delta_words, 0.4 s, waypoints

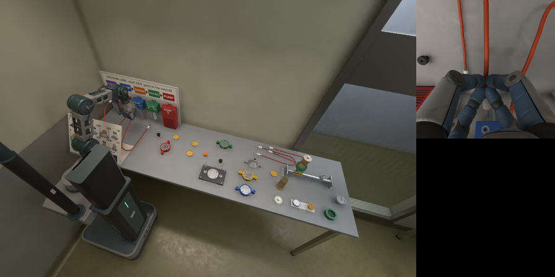R -535 1012 1100, 2 99 10, -49 -8 87, 5, tips 0 -14 158, 14 0 158, 0 10 153, -11 0 154. Base. Camera 1183, 5 75 67, 100 -6 0

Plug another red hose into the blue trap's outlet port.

R right 9 up 3 away 35 tipnear 2 cw 4 close 5t500526483i463500472m500475482r528500479 B500500500
